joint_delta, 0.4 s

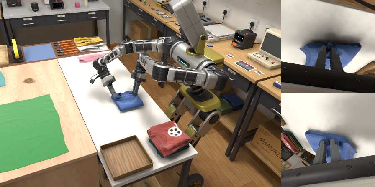R joints 72 45 -75 81 -63 79 -151, 473 -139 897, -20 64 -75, -4 -77 -64, 12. L joints 97 -23 -102 83 -97 97 -78, 338 -132 897, 34 26 -90, 0 96 28, 12. Torso joints 368. Base. Camera 905 961 1767, -39 -71 -58, -89 45 5

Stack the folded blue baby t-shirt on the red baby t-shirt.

R529495480514464520544504 L500516513518490477512505 B500500500
